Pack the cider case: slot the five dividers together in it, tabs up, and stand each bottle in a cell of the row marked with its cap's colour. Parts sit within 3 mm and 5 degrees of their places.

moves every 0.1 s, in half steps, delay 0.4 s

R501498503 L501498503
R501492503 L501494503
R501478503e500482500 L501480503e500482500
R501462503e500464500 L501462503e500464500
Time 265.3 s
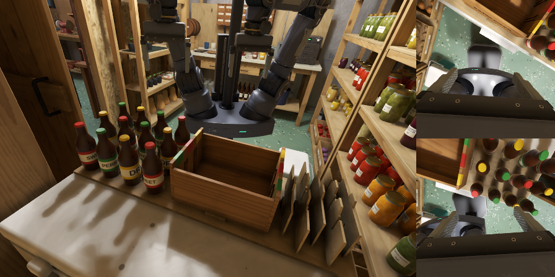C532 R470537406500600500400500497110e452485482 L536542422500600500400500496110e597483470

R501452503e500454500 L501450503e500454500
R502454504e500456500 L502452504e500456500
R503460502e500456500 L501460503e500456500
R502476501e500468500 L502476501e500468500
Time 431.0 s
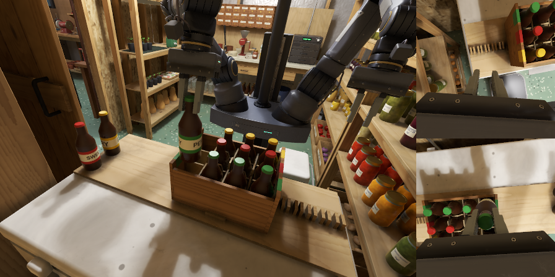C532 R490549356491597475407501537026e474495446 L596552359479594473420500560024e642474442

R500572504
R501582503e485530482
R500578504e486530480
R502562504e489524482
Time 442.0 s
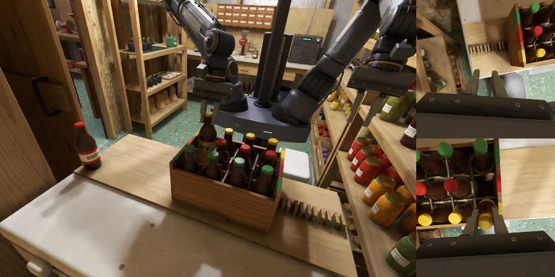C532 R503574388491596475407501536026e471487466 L596552359479594473420500560024e642473442

hold
hold
hold
hold
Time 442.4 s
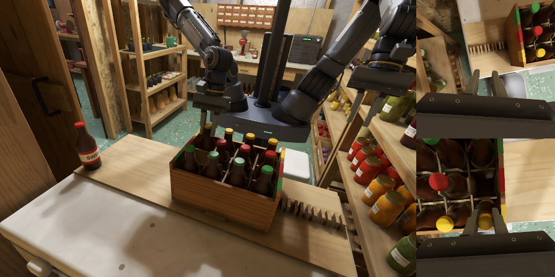C532 R503583388491596475407501536026e469491461 L596552359479594473420500560024e642474442

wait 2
R499482502
R499464502
R490442501
R473434503
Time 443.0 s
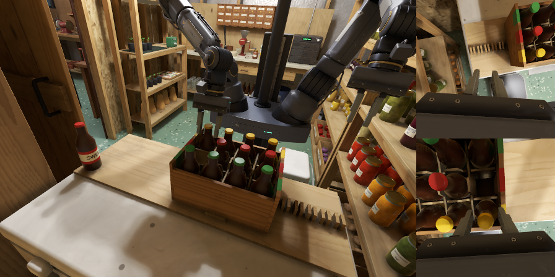C532 R503583388491596475407501536049e469491461 L596552359479594473420500560024e642474442

R440448501e496492544
R409474502e484502541
R391496502e479510534
R383500500e479510529
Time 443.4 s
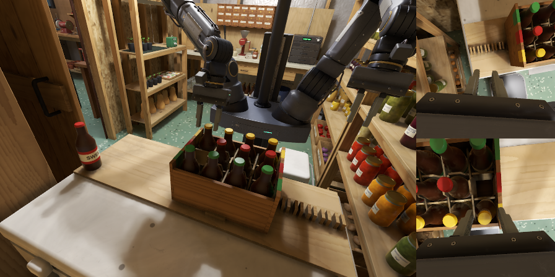C532 R501575388491596475407501536049e470488464 L596552359479594473420500560024e642474442

R382502502e477516524
R382502502e474520517
R382502502e473524512
R384500501e471526507
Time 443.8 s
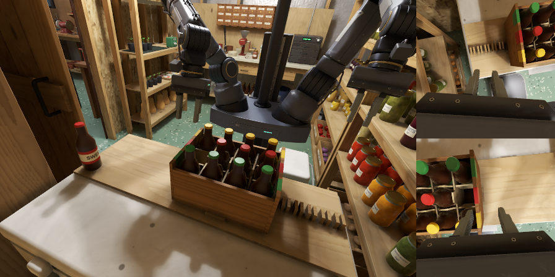C532 R483570388491596475407501536049e468488473 L596552359479594473420500560024e642474442

R386502502e471530502
R384502501501502503500e469534498
R384502501
R385500499
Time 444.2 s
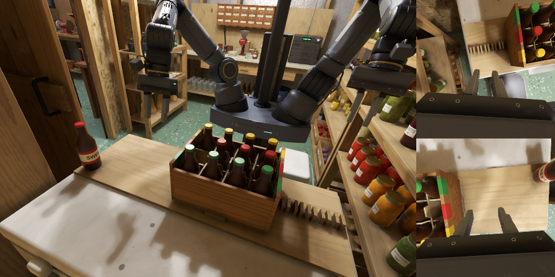C532 R459571388491597475407501536049e463492477 L596552359479594473420500560024e642474442

R384502501
R383500500
R387500500
R392500501e469556469
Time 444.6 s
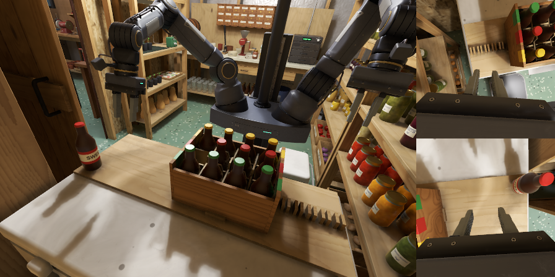C532 R435571387491597476407500537049e456498477 L596552359479594473420500560024e642474442

R421500501
R446500502
R477498501
hold
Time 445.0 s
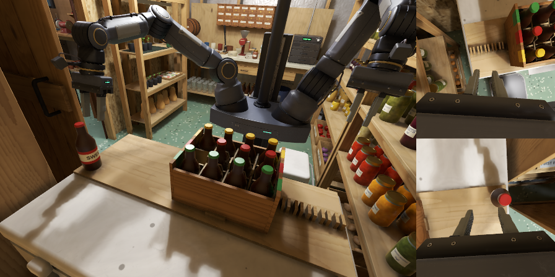C532 R411572387491597476407500537049e450507473 L596552359479594473420500560024e642474442

hold
hold
hold
hold
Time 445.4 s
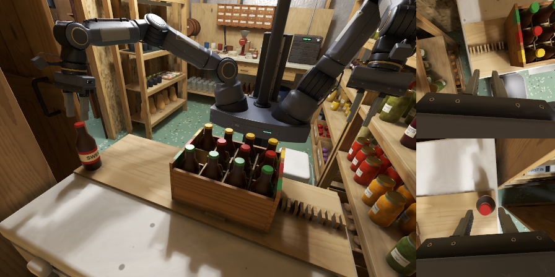C532 R401572387491597476407500537049e447514468 L596552359479594473420500560024e642474442

R503496499
hold
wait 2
R499510493
R499524486
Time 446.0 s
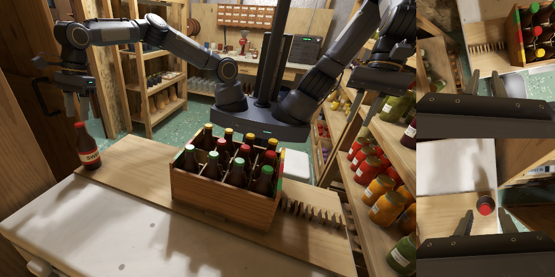C532 R401572387490597476407500537049e447514468 L596552359479594473420500560024e642474442

R499544486
R499554493
R500550500
R502534504
R503516502
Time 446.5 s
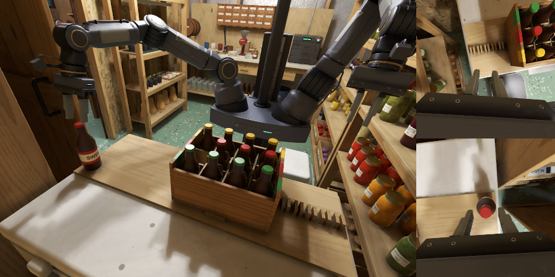C532 R401574385490597476407500537049e447516467 L596552359479594473420500560024e642474442

hold
R502498501500498500500
R502498501500498500460
R502498501500500500460
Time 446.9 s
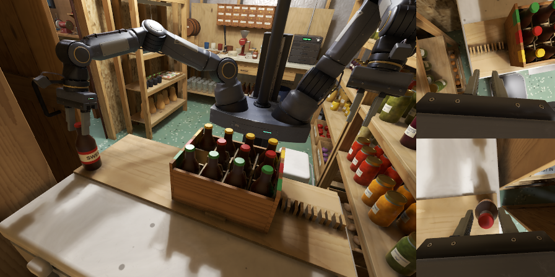C532 R400584384490597476407500537049e445519466 L596552359479594473420500560024e642474442

R502498501500500500460
hold
R503498502500500500464
hold
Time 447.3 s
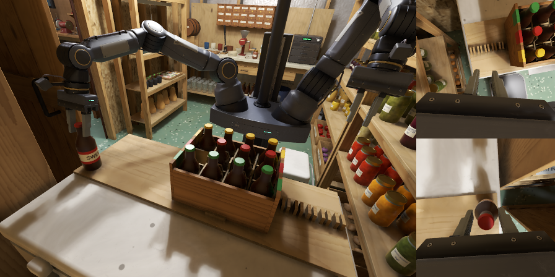C532 R400585384491597476407500536049e445520466 L596552359479594473420500560024e642474442

hold
hold
hold
hold
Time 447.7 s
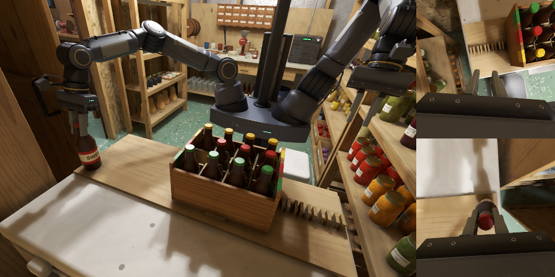C532 R400585384491597476407500536026e445520466 L596552359479594473420500560024e642474442

R502480501
R506460501
R514424499
R531398499e519460504
R551390495
R574404491
R594428489
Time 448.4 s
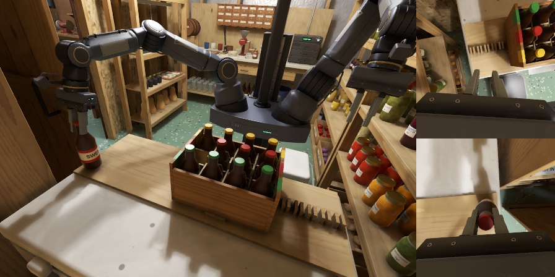C532 R401582384491597476407500536026e446519466 L596552359479594473420500560024e642474442

R605444488
R611458487
R614462486e529462510
R616466485e528468504
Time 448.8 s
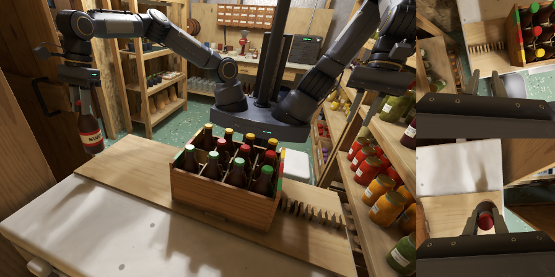C532 R410564383491597476407500537026e450509467 L596552359479594473420500560024e642474442

R615466487e528470500
R615466487
R615468487
R615468487
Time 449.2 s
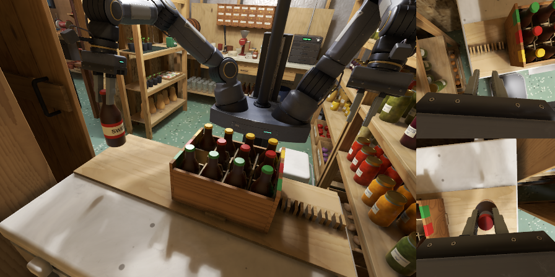C532 R432555380490597476407500537026e457499470 L596552359479594473420500560024e642474442

R613468488
R613472488e523488476
R617478488
R613488488
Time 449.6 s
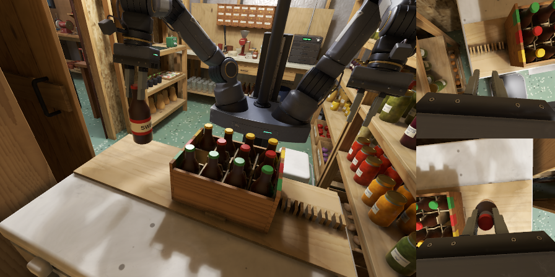C532 R455549377490597476407500537026e463492470 L596552359479594473420500560024e642474442

R605496488
R583500492
R556500495
R526498499
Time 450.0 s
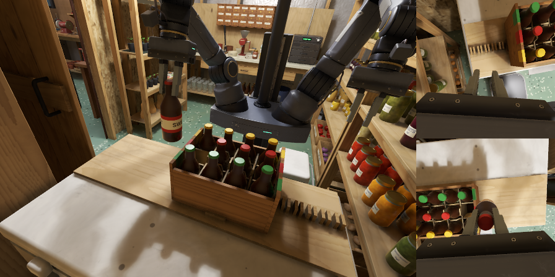C532 R478544374490597476407500537026e469489465 L596552359479594473420500560024e642474442

R508496502
hold
hold
hold
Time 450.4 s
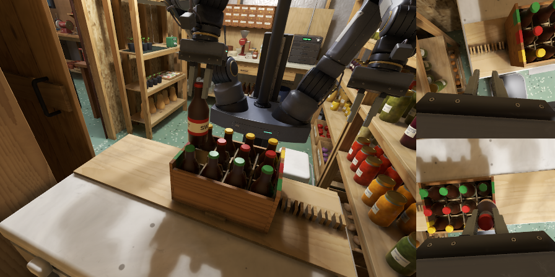C532 R496545372490597476407500537026e473488460 L596552359479594473420500560024e642474442

hold
R498496503
hold
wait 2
R501506503
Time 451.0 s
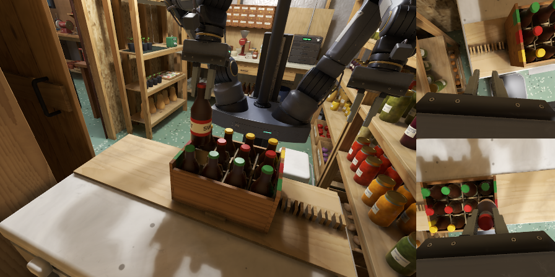C532 R497545372491597476407500536026e474488459 L596552359479594473420500560024e642474442

R502520501e491508495
R499534502e488512493
R501542503
R500546504
R502548504
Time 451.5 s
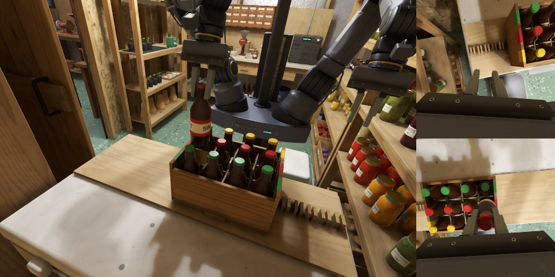C532 R496545372491597476407500536026e473488459 L596552359479594473420500560024e642474442

R502550504
R501556503
R501570503e486522480
R501584503e483528474
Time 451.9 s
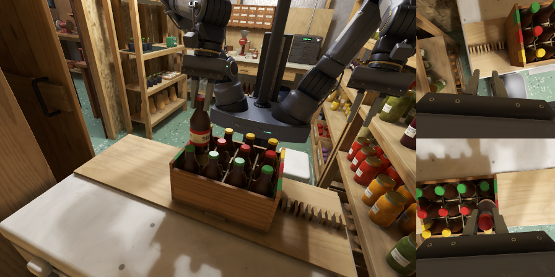C532 R496554372490597476407500537026e471490458 L596552359479594473420500560024e642474442

R501582503500500500500e485528473
R501562503
R502540504
R502528504500500500523
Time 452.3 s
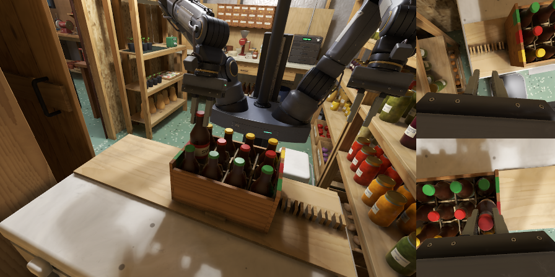C532 R496567372490596476407500536026e470493455 L596552359479594473420500560024e642474442

hold
R500502504
hold
hold
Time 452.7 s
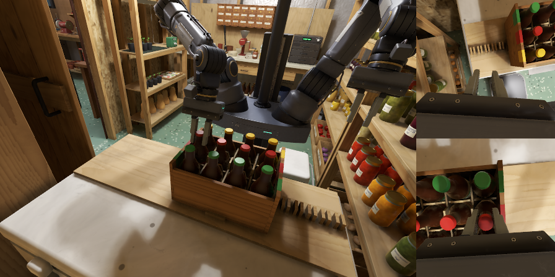C532 R496581372490596475407500536026e467497451 L596552359479594473420500560024e642474442

hold
R502484501
R501464503
R501436507
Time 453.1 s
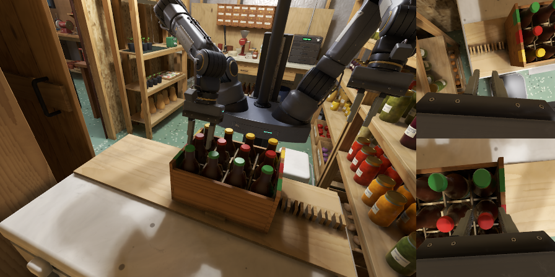C532 R496583372490596475407500537049e467498451 L596552359479594473420500560024e642474442

R499418518
R502418545e509464558
R503434573
R504452594
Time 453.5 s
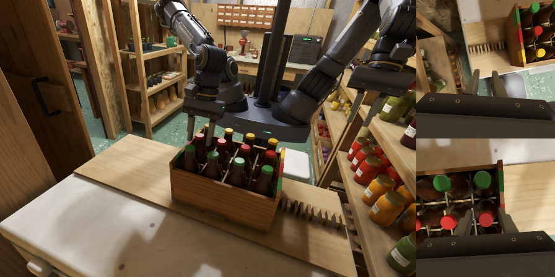C532 R496579372490596475407500536049e468497451 L596552359479594473420500560024e642474442

R505458601
R505462604
R505466597
R504474578
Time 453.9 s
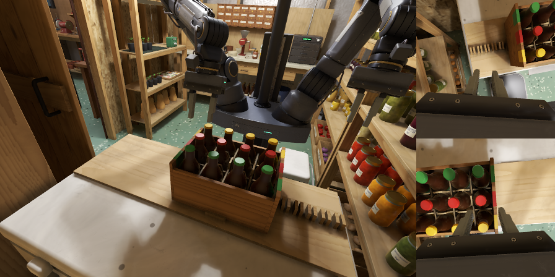C532 R496564382490596475407500537049e470489463 L596552359479594473420500560024e642474442

R502484549
R501492526
hold
hold
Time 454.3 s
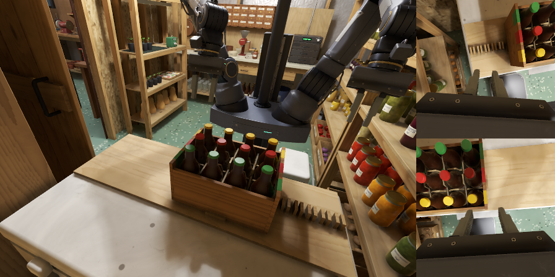C532 R497557402490596475407500537049e481478487 L596552359479594473420500560024e642474442

hold
hold
hold
hold
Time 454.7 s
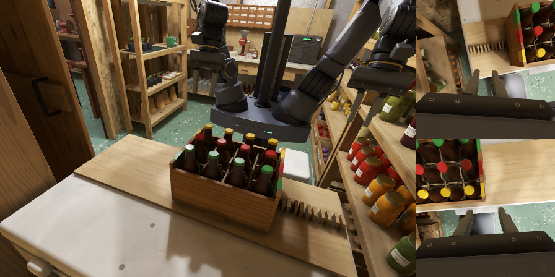C532 R498555407490596475407500536049e489475494 L596552359479594473420500560024e642474442

hold
hold
hold
hold
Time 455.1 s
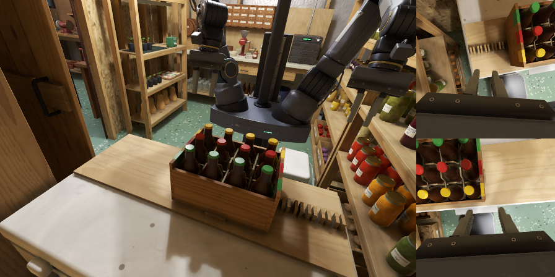C532 R497555407490596476407500537049e489475494 L596552359479594473420500560024e642474442

hold
hold
hold
hold
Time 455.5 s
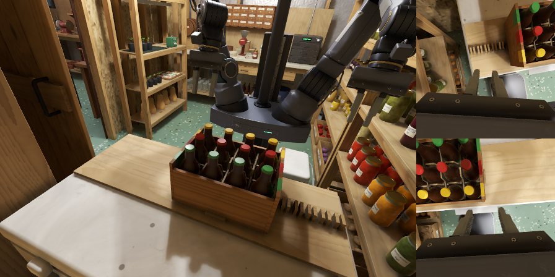C532 R497555407490596476407500537049e489475494 L596552359479594473420500560024e642474442

done
